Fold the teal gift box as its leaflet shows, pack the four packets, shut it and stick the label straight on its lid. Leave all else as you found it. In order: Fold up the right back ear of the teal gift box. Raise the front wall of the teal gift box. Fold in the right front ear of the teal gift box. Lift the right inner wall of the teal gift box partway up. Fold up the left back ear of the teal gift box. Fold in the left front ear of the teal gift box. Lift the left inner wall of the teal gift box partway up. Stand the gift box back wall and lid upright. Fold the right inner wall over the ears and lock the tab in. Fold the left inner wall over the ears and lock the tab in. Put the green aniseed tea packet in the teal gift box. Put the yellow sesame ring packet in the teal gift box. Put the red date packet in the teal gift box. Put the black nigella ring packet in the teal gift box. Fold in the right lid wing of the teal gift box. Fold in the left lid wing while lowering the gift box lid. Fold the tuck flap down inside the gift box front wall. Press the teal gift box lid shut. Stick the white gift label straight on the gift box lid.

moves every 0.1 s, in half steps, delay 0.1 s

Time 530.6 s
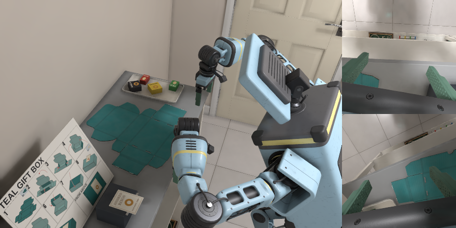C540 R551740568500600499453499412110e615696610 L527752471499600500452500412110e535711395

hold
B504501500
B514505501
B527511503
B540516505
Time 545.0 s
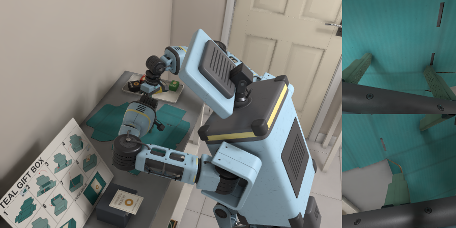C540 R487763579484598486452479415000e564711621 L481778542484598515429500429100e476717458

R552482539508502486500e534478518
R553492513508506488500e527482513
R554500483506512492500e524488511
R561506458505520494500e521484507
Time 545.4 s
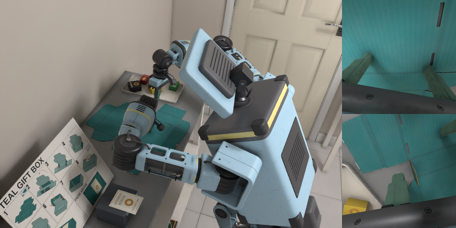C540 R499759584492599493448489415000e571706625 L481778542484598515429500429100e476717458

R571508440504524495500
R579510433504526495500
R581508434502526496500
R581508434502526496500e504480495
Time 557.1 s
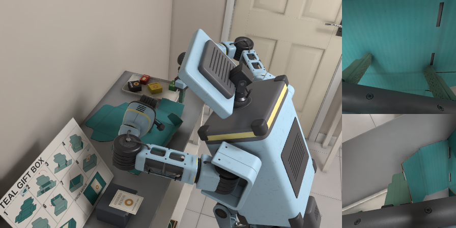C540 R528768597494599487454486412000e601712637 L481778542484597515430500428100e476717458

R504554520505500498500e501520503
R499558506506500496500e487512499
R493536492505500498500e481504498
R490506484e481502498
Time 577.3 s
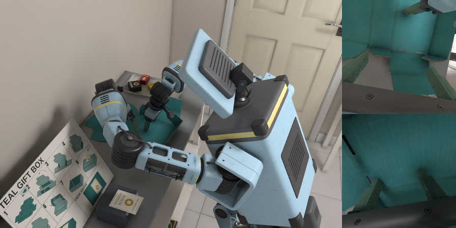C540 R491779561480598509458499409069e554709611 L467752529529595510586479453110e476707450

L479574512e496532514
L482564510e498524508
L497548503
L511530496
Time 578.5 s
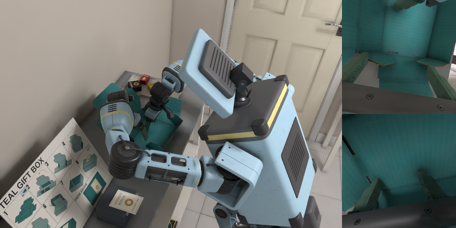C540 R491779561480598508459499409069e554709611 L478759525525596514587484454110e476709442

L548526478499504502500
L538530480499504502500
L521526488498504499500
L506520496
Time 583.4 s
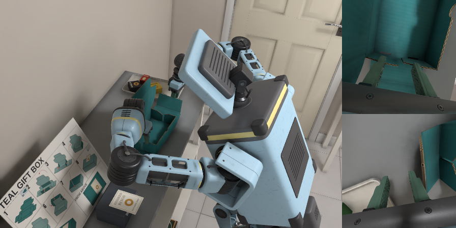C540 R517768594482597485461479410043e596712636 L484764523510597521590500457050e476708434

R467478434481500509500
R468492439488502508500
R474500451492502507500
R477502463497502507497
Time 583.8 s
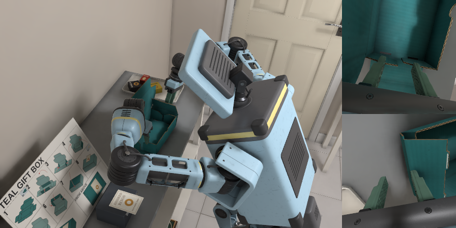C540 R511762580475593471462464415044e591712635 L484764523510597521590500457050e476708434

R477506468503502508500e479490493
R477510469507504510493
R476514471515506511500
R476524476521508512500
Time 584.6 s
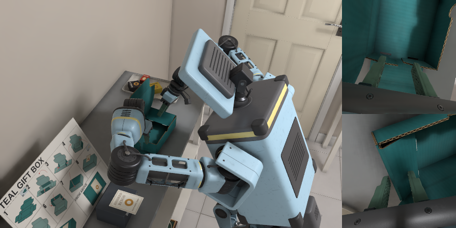C540 R503766568458591492462475411034e578708629 L484764523510597521590500457050e476708434

R487530509534506513500e461486475
R487532509533504515500e461494475
R487532509529502513500
R491530511523502513500
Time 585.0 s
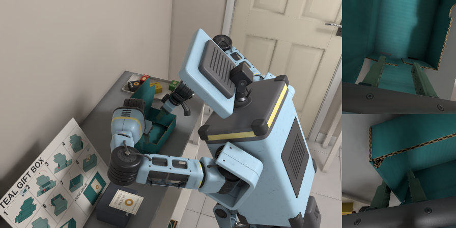C540 R501771569449584515460492409031e570705624 L484764523510597521590500457050e476708434

R494518513515500511500
R497506512508500510479
R500502515
R500502513
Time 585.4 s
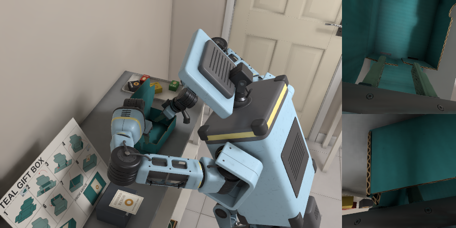C540 R500775571442577525460500408020e566708622 L484764523510597521590500457050e476708434

R499502511
hold
hold
R500502509502502501495
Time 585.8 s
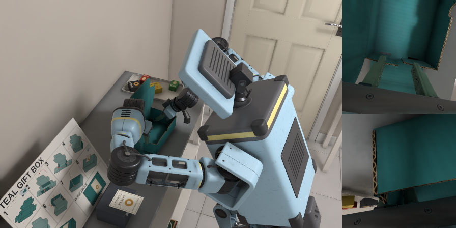C540 R500775572441577525460499408013e568708623 L484764523510597522590500457050e476708434

hold
R498502508
R498502508503500499500
hold
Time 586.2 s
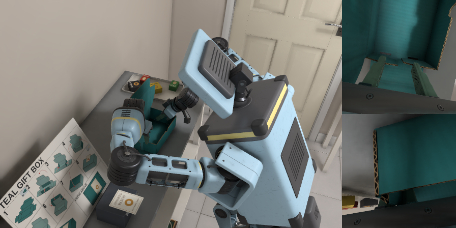C540 R500775572441577525460499408011e568708623 L484764523510597521590500457050e476708434

hold
hold
hold
hold
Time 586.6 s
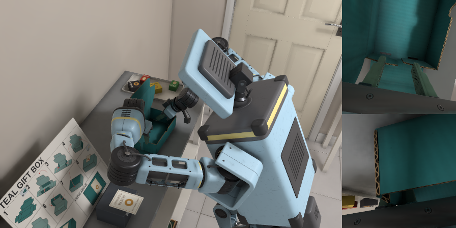C540 R500775572441577525460499408010e568708623 L484764523510597521590500457050e476708434

hold
hold
hold
hold
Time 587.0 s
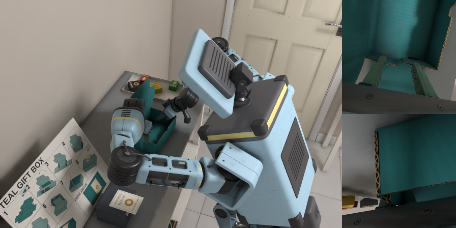C540 R500775572441577525460499408010e568708623 L484764523510597521590500457050e476708434

hold
hold
hold
L502500496494502493525
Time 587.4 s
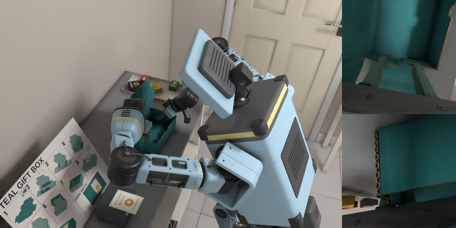C540 R500775572441577525460499408010e568708623 L484764523510597521590500457050e476708434

L501474498
L496462500496508498500
L497464497498516504500
L498466490501524507500e505482489
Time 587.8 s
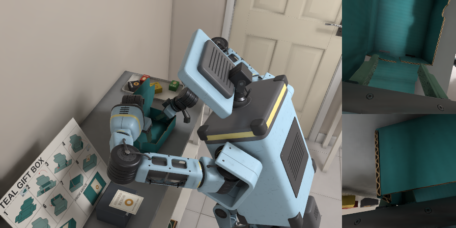C540 R500775573441577525460500408009e568708623 L484759523513597519589498454075e477706435

R500502500 L497466488505530509500e506482487
R500508500 L496468485504534511500
R500516500 L495474482501534512460
R500524500 L493480481501534512460
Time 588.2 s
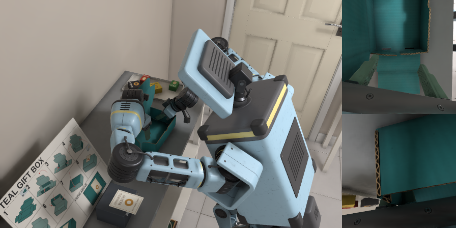C540 R500775573441577526460500408009e568708623 L483752520510598519577505436075e478703433

R500532500 L493486481499534511460
R500538500 L492492479498534510467
R500540500 L491498476498534510500
R498538499 L492500474496534509500
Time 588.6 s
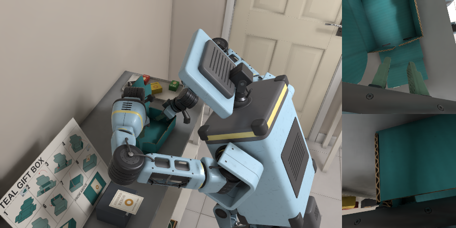C540 R500776573441577525460500408009e568709623 L482748515506598516557510418025e478702430

L489500475495534511500
L489500477495534511500e505492485
R497534501 L490500478496534509500
L489500475496534509500
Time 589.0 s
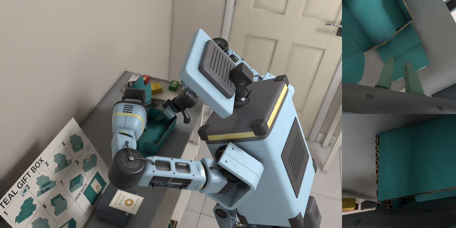C540 R500777573443578525460500408009e568709623 L481748510501599512532511406020e479702426

L486502474496536509480
L482502472496536509500
L480504471497534507500
L478506470497534507500
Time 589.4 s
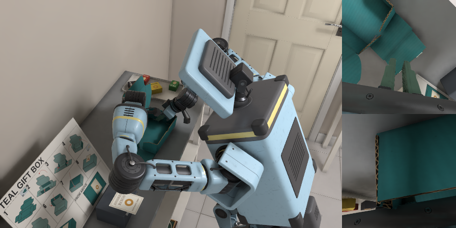C540 R500777573443578525460500408009e568709623 L478747503497600509505509401006e480703422

L476508467497534507500
L475508464497536507500
L474508466497534505500
L477508469496530505500
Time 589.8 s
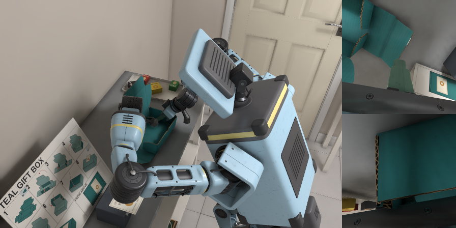C540 R500777573443578525460500408009e568709623 L474749496493599508478507403000e481706415

L479508475496526505500
L486504487498516504500
L495502497
hold
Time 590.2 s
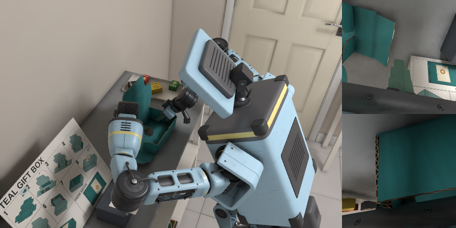C540 R500777573443578525460500408009e568709623 L470750490491599508460504409000e483708410

hold
hold
hold
hold
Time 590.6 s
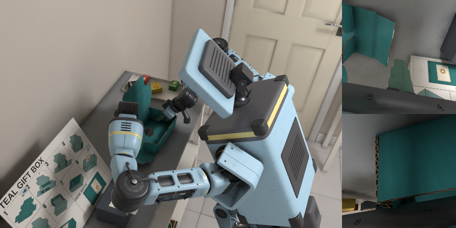C540 R500777573443578525460500408009e568709623 L471750490491599508460503409000e483708410

hold
hold
hold
hold
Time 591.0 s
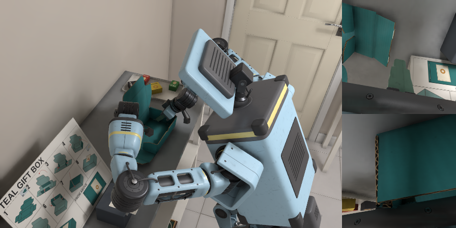C540 R500777573443578525460500408009e568709623 L471750490491599508460503409000e483708410

hold
hold
hold
hold
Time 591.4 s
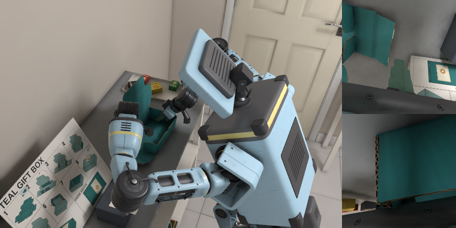C540 R500777573443579525460500408009e568709623 L471750490491599508460503409000e483708410

R497536501
R497540501
R497542501
hold
hold
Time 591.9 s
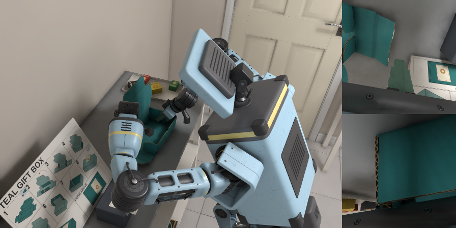C540 R500777573443579525460500408010e568709623 L471750490491599508460503409000e483708410

hold
hold
R497502501500500500500
hold
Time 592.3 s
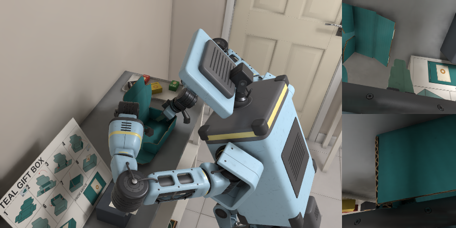C540 R501777573443579524460500408009e568709623 L471750490491599508460503409000e483708410

hold
hold
R500504500
hold
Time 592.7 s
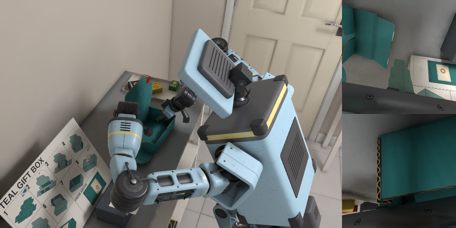C540 R500777573444580524460500408009e568709623 L470750490491599508460503409000e483708410

R500500500500500500500
hold
hold
hold
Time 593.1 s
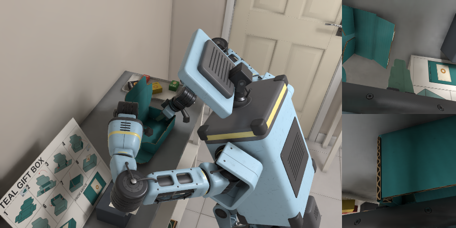C540 R500777573445580524460499408009e568709623 L470750490491599508460503409000e483708410

hold
R499502502500500500504
hold
hold
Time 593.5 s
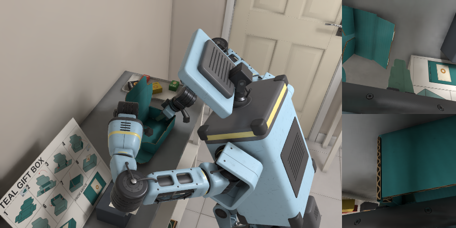C540 R500777573444580523460499408010e568709623 L470750490491599508460503409000e483708410

R500502500
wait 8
R500522504510502507500
R501540507519502511500
R506550507515500505500
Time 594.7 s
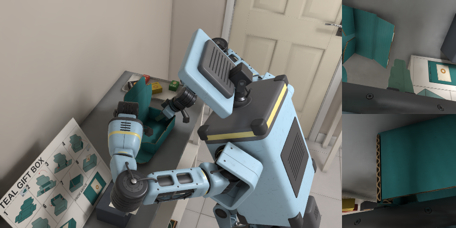C540 R500777573443578526460501409013e567709623 L470750490491599508460503409000e483708410

R506560505511500501500
R497502503500500500500
R497502503499500502500
hold
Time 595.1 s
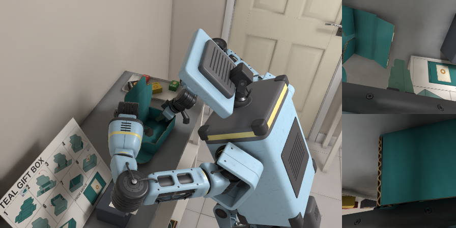C540 R500777573446580526461504408013e567708622 L470750490491599508460503409000e483708410

R500502500
hold
R500504500
R500504500
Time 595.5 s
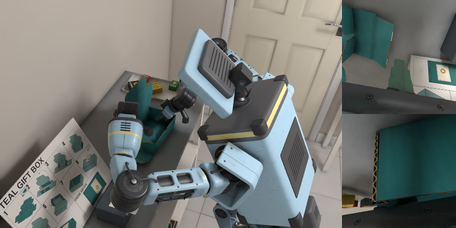C540 R499776574444578528460504408013e567709622 L470750490491599508460503409000e483708410

R500500500
hold
R499500502
L495522502501500498500
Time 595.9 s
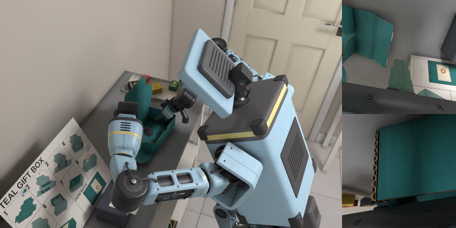C540 R499776574443577528460504408013e566708622 L470750490491599508460503409000e483708410

R499504502 L485554504503500497500
R500506500 L485584504503500497500
R500508500 L495602502505498498500
L502590501505500498500e501534487
